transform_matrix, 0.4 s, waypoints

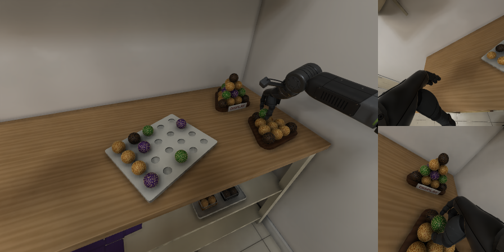R 604 -488 73, 0 0 -100, 97 -26 0, 31, tips 15 14 125, 14 76 125, 7 44 63, -10 43 56, -22 42 51. L 317 281 243, 0 0 -100, -88 -48 0, 96, tips 15 12 123, 21 -106 124, 4 -106 125, -13 -107 122, -28 -104 102. Base. Head -15 33. Camera 139 -23 451, 74 -21 -63, -25 -97 3
right matrix: 0.261 0.965 0.002 0.604 0.965 -0.261 0.003 -0.488 0.003 0.001 -1.000 0.073; gripper: 0.031; thumb: 0.015 0.014 0.125; index: 0.014 0.076 0.125; middle: 0.007 0.044 0.063; ring: -0.010 0.043 0.056; little: -0.022 0.042 0.051
left matrix: 0.479 -0.878 0.000 0.317 -0.878 -0.479 -0.002 0.281 0.002 0.001 -1.000 0.243; gripper: 0.096; thumb: 0.015 0.012 0.123; index: 0.021 -0.106 0.124; middle: 0.004 -0.106 0.125; ring: -0.013 -0.107 0.122; little: -0.028 -0.104 0.102
base: 0.000 0.000 0.000
head: -0.255 0.570

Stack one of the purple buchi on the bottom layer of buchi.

right matrix: 0.261 0.965 0.003 0.609 0.965 -0.261 0.003 -0.459 0.004 0.002 -1.000 0.107; gripper: 0.040; thumb: 0.015 0.009 0.125; index: 0.015 0.084 0.125; middle: 0.007 0.043 0.073; ring: -0.010 0.040 0.063; little: -0.022 0.039 0.057
left matrix: 0.474 -0.881 -0.003 0.318 -0.881 -0.474 -0.001 0.282 -0.001 0.003 -1.000 0.242
base: 0.000 0.000 -0.001
head: -0.271 0.566
